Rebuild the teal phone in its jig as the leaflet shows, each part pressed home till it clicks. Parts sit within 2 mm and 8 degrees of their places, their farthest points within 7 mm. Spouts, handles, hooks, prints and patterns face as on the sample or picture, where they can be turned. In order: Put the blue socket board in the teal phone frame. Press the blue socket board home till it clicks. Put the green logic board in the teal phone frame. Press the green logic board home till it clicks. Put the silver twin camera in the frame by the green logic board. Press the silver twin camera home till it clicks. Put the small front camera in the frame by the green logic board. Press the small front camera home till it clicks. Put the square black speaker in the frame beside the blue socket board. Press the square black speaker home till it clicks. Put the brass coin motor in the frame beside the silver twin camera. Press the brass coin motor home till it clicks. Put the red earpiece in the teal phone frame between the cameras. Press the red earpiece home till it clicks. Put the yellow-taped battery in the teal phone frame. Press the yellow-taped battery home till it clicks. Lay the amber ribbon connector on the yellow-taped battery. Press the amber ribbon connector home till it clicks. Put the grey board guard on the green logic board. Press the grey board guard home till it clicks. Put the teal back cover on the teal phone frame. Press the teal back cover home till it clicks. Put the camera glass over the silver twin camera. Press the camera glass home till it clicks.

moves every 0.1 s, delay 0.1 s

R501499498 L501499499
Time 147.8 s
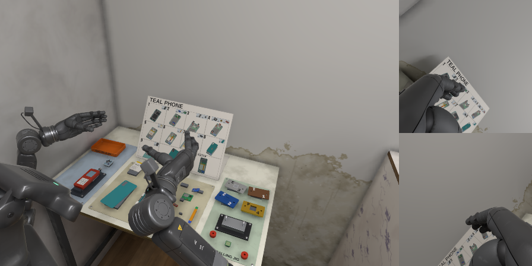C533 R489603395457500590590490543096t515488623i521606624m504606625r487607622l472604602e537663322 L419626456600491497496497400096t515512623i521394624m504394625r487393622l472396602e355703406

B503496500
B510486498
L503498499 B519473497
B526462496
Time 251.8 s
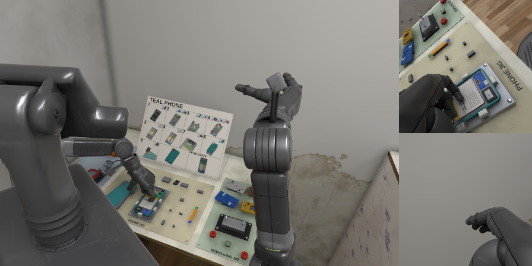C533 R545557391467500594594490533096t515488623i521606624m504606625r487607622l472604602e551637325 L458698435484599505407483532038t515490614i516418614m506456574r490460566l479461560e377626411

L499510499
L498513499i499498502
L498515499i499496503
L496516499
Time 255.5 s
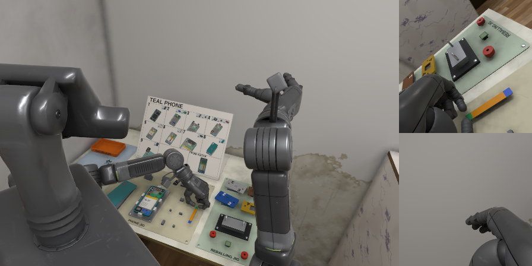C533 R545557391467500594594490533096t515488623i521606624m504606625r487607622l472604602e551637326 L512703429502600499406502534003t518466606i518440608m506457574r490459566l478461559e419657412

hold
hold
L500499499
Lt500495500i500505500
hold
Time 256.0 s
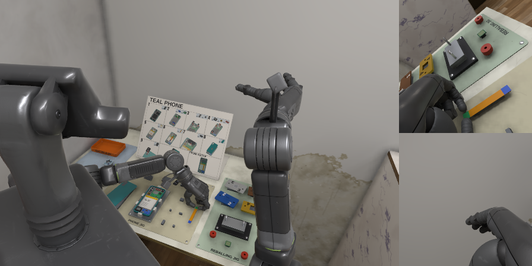C533 R545557391467500594594490533096t515488623i521606624m504606625r487607622l472604602e551637326 L512704429502600499406502535003t518466606i518440608m506457574r490459566l478461559e419657412

hold
Lt500502500i500501500
Lt500500498i500503498m500500498r500500498l501499499
Lm500500497r500500497l501499498
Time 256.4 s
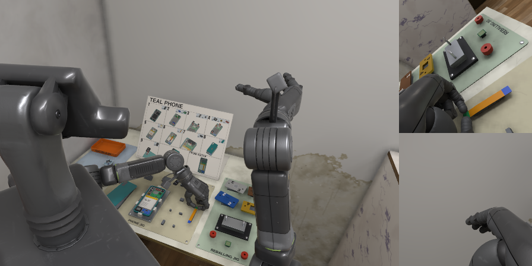C533 R545557391467500594594490533096t515488623i521606624m504606625r487607622l472604602e551637326 L513704429502600499406502535000t518464607i518443608m506457574r490459566l478461559e419657412

Lt500498499m500500497l501500497
Li500502499m500500497r500500497l500500497
Lm500500497r500500497
Ll500499499
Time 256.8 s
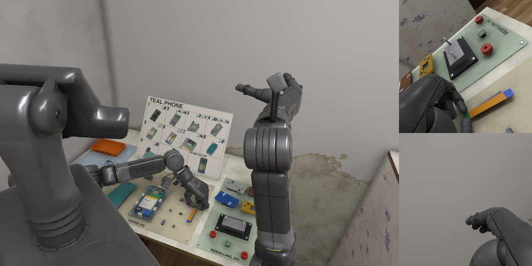C533 R545557391467500594594490533096t515488623i521606624m504606625r487607622l472604602e551637326 L513704429502600499406502535000t517465606i519443608m506457570r490459563l479461556e419657412

Ll500499499
hold
L500495499
L500491499
L499484499500500499500
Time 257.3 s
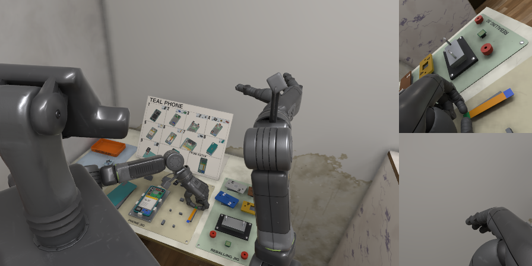C533 R545557391467500594594490533096t515488623i521606624m504606625r487607622l472604602e551637326 L513703429502600499406502535000t517465606i519443608m506457569r490459561l479460555e419657412

L495478499
L481478503500500498500
L465483507499500498500
L454491510499500498500
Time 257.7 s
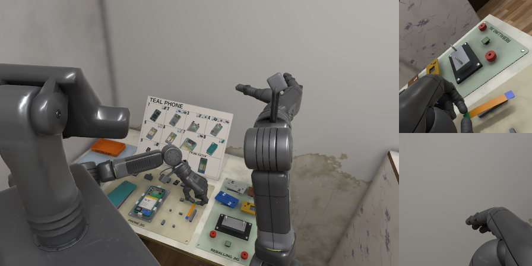C533 R545557391467500594594490533096t515488623i521606624m504606625r487607622l472604602e551637326 L508696430504600499406504535000t517465606i519443608m506457569r490459561l479460555e411653414

L451496511499500498500
L450499511499500498500
L449499511499500498500
L451501510499500498500
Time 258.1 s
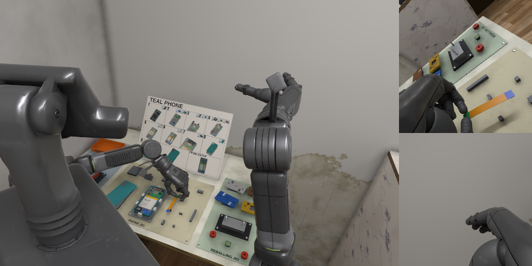C533 R544557391467500594594490533096t515488623i521606624m504606625r487607622l472604602e551637325 L489695435507600497406507534000t517465606i519443608m506457569r490459561l479460555e394646412

L454504509499500498500
L467510507499500498500
L482513504
L494513501
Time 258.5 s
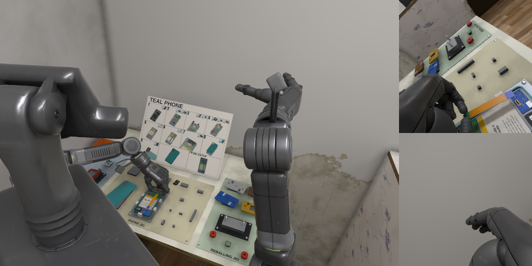C533 R544557391467500594594490533096t515488623i521606624m504606625r487607622l472604602e551637325 L474697439510599496407510534000t517465606i519443608m506457569r490459561l479460555e385642409

L499509499500500500500
hold
hold
hold
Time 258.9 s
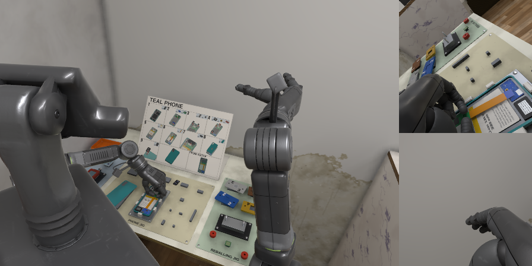C533 R545557391467500594594490533096t515488623i521606624m504606625r487607622l472604602e551637325 L472701439510599496407511534000t517465606i519443608m506457569r490459561l479460555e385643408

L501499500500497500500
L501500500500494500500
L501501500500494500500
L500500499501496500500i500501500
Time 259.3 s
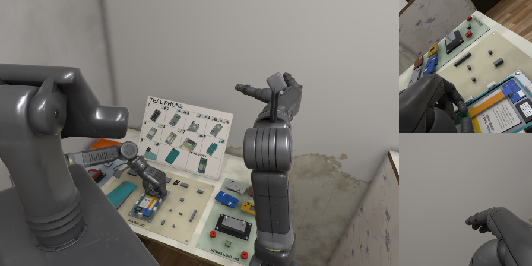C533 R545557391467500594594490533096t515488623i521606624m504606625r487607622l472604602e551637325 L472701439510599496405511530000t517465606i519443608m506457569r490459561l479460555e384643407

Lt500499500
L500499499t500501500i500499500
Lt500502500
Lt500503500i500497499
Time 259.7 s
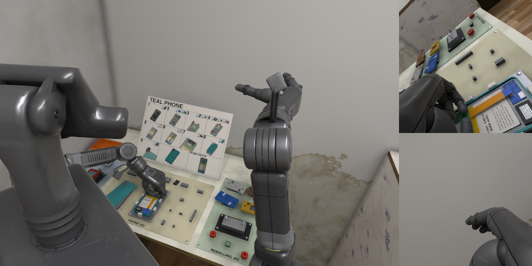C533 R545557391467500594594490533096t515488623i521606624m504606625r487607622l472604602e551637325 L472701439511599497405511528001t517465606i519443608m506457569r490459561l479460555e383643407

Li499496500m500500501r500500501l500500501
hold
hold
Lm500500501
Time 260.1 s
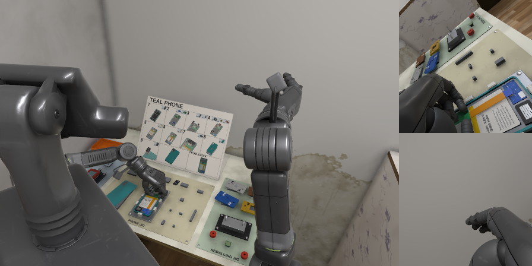C533 R545557391467500594594490533096t515488623i521606624m504606625r487607622l472604602e551637325 L472701439511599497405511528004t517467606i518439608m506457569r490459562l478460556e383643407

L500497499t501501500
L500495499t501504500i500497500
L500493499t500509502i499491500m500500502r500500502l500500501
L501492499t498513501i498486500l500500502
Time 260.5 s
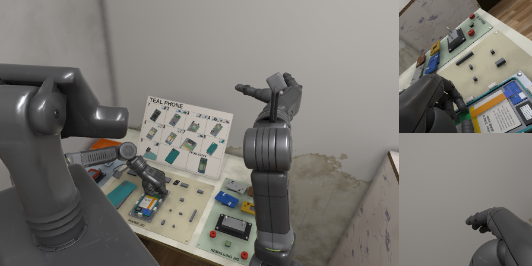C533 R545557391467500594594490533096t515488623i521606624m504606625r487607622l472604602e551637325 L472700439511599497405511528010t518471606i518436608m506457571r490459562l478460556e383642407

L500489499501500503500t498514503i498484503m500500503
L498487497502500507500t497514506i498486507r500500502l500500502
L493489494502500509500m500500502
L487493491503500510500t498505504r500500502
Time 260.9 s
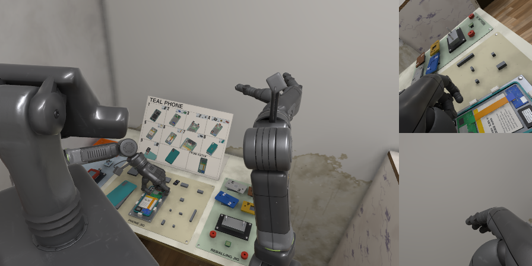C533 R545557391467500594594490533096t515488623i521606624m504606625r487607622l472604602e551637325 L471697439505600499404505528033t515486611i515419613m506457573r490459565l478460558e382640408

L484496490503500511500l501501501
L483497490503500510500t500501501
L484499490502500509500t501500500
L486500491502500508500
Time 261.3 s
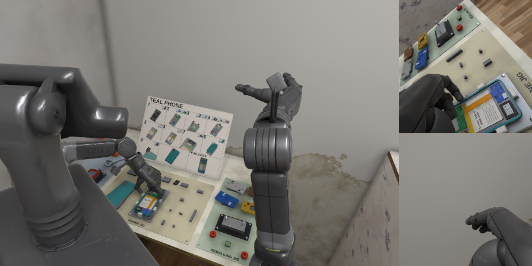C533 R545557391467500594594490533096t515488623i521606624m504606625r487607622l472604602e551637325 L464696436491600503404491528038t514490614i515417615m506457574r490460566l479461559e379632410

L491500493502500506500
L494499495501500504500
hold
L499499499500500501500
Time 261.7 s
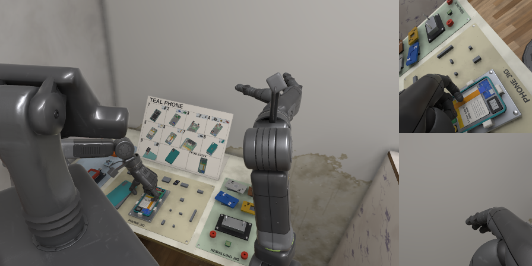C533 R545557391467500594594490533096t515488623i521606624m504606625r487607622l472604602e551637325 L460696433484599505405483527038t515489614i515417615m506457574r490460566l479461559e377627411

hold
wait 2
L501502498
L501505497
L500508497
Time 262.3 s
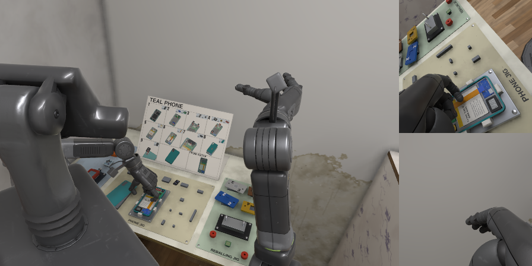C533 R545557391467500594594490533096t515488623i521606624m504606625r487607622l472604602e551637325 L460697433483599505405483527038t515489614i515417615m506457574r490460566l479461559e377628411

L500508498
L500509499
L499511499
L498511499i500497502
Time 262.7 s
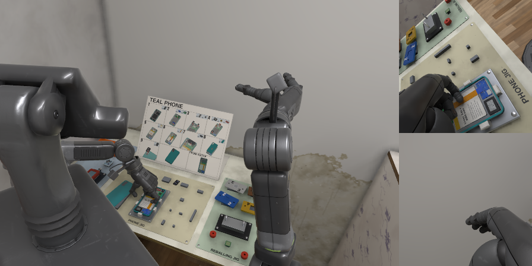C533 R545557391467500594594490533096t515488623i521606624m504606625r487607622l472604602e551637325 L461698433485599505405484527036t515489614i515419613m506457574r490460566l479461559e378629410

L497511499i499495503
Li499494504
Li499493505
Li499492505
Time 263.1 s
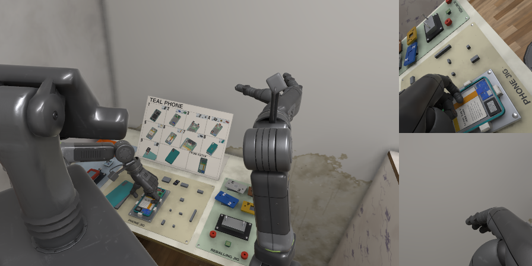C533 R544557391467500594594490533096t515488623i521606624m504606625r487607622l472604602e551637326 L462699433486599505405486527035t515489614i516421612m506457574r490460566l479461559e378630410

Li499490505
Li499489505
L496508499t501494493i500500496
L496505499i500502495
L497500503502501502500
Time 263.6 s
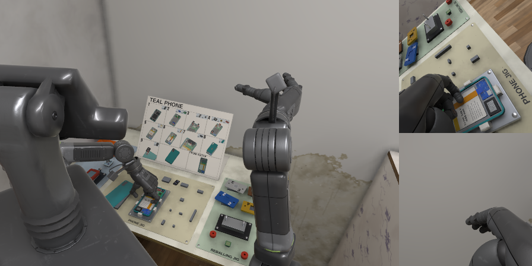C533 R544557391467500594594490533096t515488623i521606624m504606625r487607622l472604602e551637326 L461700433485599504405485527031t516485609i515421609m506457574r490460566l479461559e377630410

L498490509506502499500t501497498i501505498
L498485520510503495500t500498500i500499500
L498489533513505492500t501493499i501505498m500500499r500500499l500500499
L497495543515506489500t500498500i500502500m500499500r499500500l500500501
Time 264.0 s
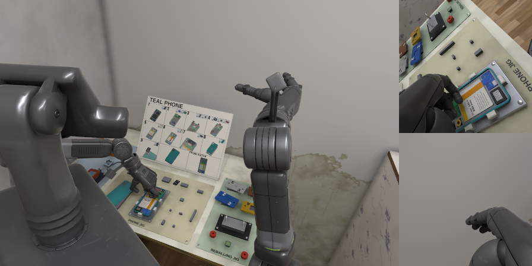C533 R545557391467500594594490533096t515488623i521606624m504606625r487607622l472604602e551637325 L460696441492598516405487530026t516481607i516424608m506457574r490460566l479461559e376626410

L497499547516506488500t500497499i500505499r500500499l500500499
L496500548517506487500t500493498i501508498m500500497r500500497l500500498
L496501548517506487500t500501500i500501500m500501500r500500501l501500500
L497502542515506488500i499497501m500500501r500500501l500500501
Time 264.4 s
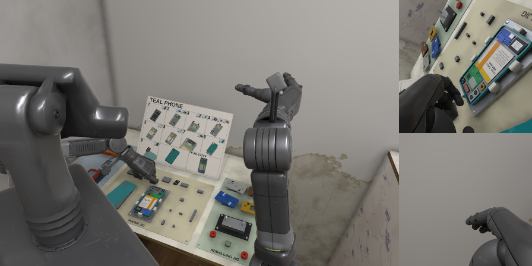C533 R544557391467500594594490533096t515488623i521606624m504606625r487607622l472604602e551637325 L459696461511592537407497536016t516475605i517431606m506456572r490460564l479461558e375633406

L498505532512505491500i499495502m500500502
L499507520509504493500
L500507509
L500505501
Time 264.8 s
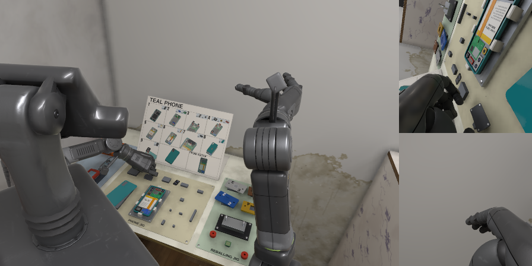C533 R545557391467500594594490533096t515488623i521606624m504606625r487607622l472604602e551637325 L459699471523586547409502541024t516480606i516426608m506456574r490460566l479461559e379641404

L500502499501500500500
hold
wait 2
L500501498
L500503497
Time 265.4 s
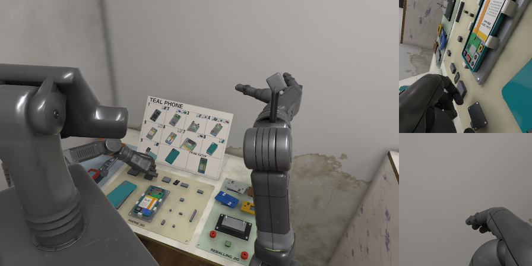C533 R545557391467500594594490533096t515488623i521606624m504606625r487607622l472604602e551637325 L459699471523585547409502541024t516480606i516426608m506456574r490460566l479461559e379642404

L500507497
L500508498
L500508499
L501506501
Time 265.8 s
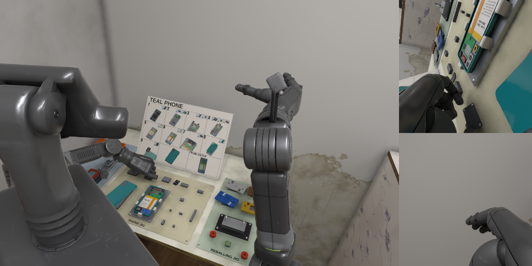C533 R545557391467500594594490533096t515488623i521606624m504606625r487607622l472604602e551637325 L459702470523585547409502541024t516480606i516426608m506456574r490460566l479461559e380644403

L501504501500501500500
L501502500
L501500500
hold
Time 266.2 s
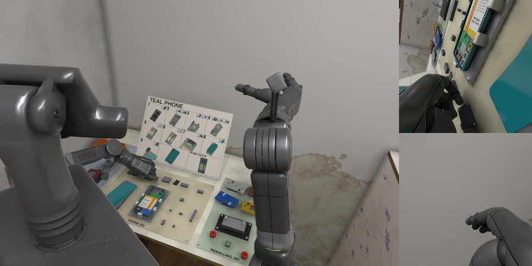C533 R545557391467500594594490533096t515488623i521606624m504606625r487607622l472604602e551637325 L459704471523585547409502542024t516480606i516426608m506456574r490460566l479461559e381645403

hold
Lt500497500i500503500
Lt501495500i501505500
Li501505500
Lt500501500i500501500
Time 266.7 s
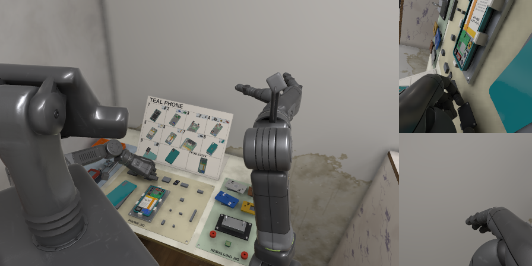C533 R545557391467500594594490533096t515488623i521606624m504606625r487607622l472604602e551637325 L459704471523585547409502541021t517478607i517428608m506456574r490460566l479461559e381645403

Lt500498499i501503498m500500499r500500499l500500499
Lt500497499i501504498m500500497r500500497l501500497
Lt500496499i501504498
Lm500500497r500500497
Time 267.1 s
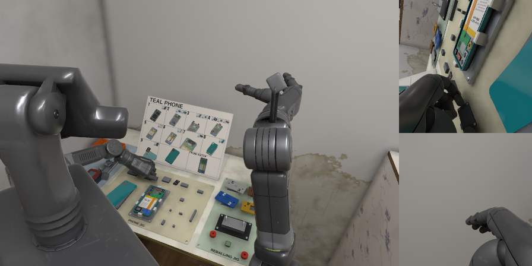C533 R545557391467500594594490533096t515488623i521606624m504606625r487607622l472604602e551637325 L459704471523585547409502541021t517478606i517429608m506456573r490460565l479461558e381645403

Lm500500497r500500497l500500498
Lm500500497l500500498
Lm500500497r500500497l500500498
Lm500500497l500499498
L500497499
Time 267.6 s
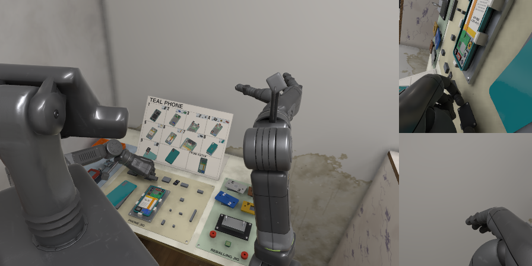C533 R545557391467500594594490533096t515488623i521606624m504606625r487607622l472604602e551637325 L459704471523585547409502541021t517478607i517429608m506456567r490460560l479460554e381645403

L500494499m500500497r500499498l500499498
L502488497497499501500
L505481493492499503500
L511480482486498506500m500499500r499499499
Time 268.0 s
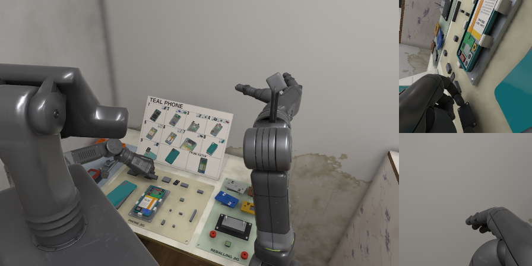C533 R544557391467500594594490533096t515488623i521606624m504606625r487607622l472604602e551637325 L460701470521588543409502541021t517478607i517429608m506456564r491459558l478459552e380642405

L518485469482498508500
L523492459479498509500
L525496455477497509500
L523499458479497508500
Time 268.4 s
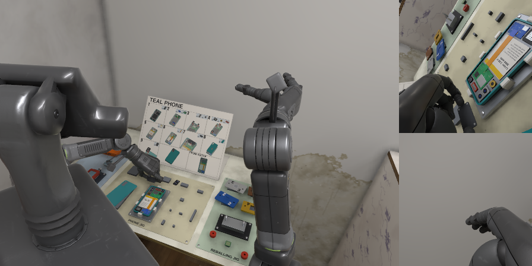C533 R545557391467500595594490533096t515488623i521606624m504606625r487607622l472604602e551637325 L466697457511597523407502538021t517478607i517429608m506455565r490458557l478459552e381637409

L519501465482498506500
L513503477487499504500
L507505488492499502500
L502504496
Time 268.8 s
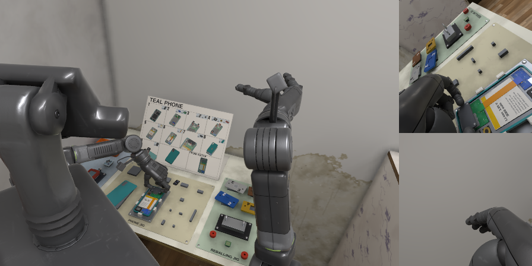C533 R545557391467500594594490533096t515488623i521606624m504606625r487607622l472604602e551637325 L472698445503600501406502535021t517478607i517429608m506455565r490458557l478459552e387640412

hold
L500499499
hold
hold
L500501499500501500500
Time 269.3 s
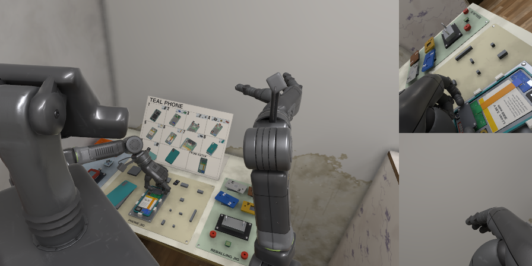C533 R545557391467500594594490533096t515488623i521606624m504606625r487607622l472604602e551637325 L472699444502600499406502534021t517478607i517429608m506455565r490458557l478459552e388641412

L500504499
L500504499500502500500
L500502500t500497499i500503499
Lt500499500i500501500
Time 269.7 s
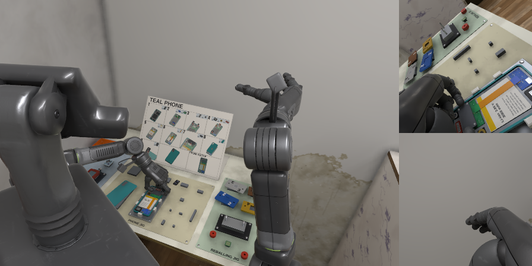C533 R545557391467500594594490533096t515488623i521606624m504606625r487607622l472604602e551637325 L472701444502600499407503536021t517478607i517429608m506455565r490458557l478459552e389642412

Lt500501500i500499500
Lt500502500
Lt500503500i500497500
hold
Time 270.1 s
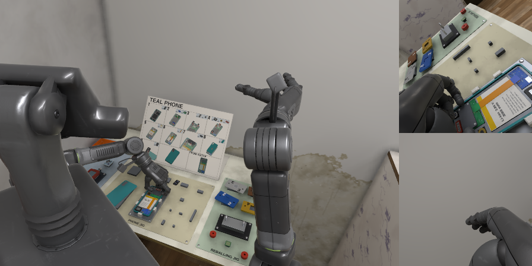C533 R545557391467500594594490533096t515488623i521606624m504606625r487607622l472604602e551637325 L472701444502600499407503536023t517480606i517428608m506455565r490458557l478459552e389642412

Li500497500
Lt499502500
Lt498503500i499496500
L500496499t497510507i498490507m500501504r500500503l500500503
L500493499500500501500t498512509i498490507m500500506r500500504l500501503
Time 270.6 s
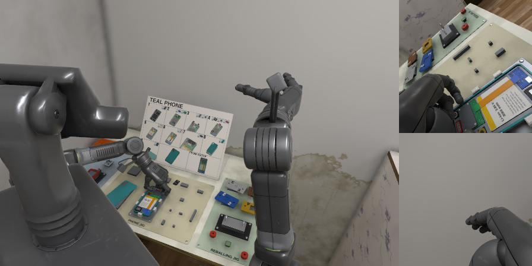C533 R545557391467500594594490533096t515488623i521606624m504606625r487607622l472604602e551637325 L472701444502600499407503536028t516483607i517424608m506455565r490458557l478459552e389642412

L500489499501500504500t498512508i498494506m500500506r500501503
L498488500503500507500t497510505i500499502m500500505r500500502l500500502
L493488502504500508500t500504502i500501501m500501504r500500502l500500502
L488490504504500508500t501497499r500500502
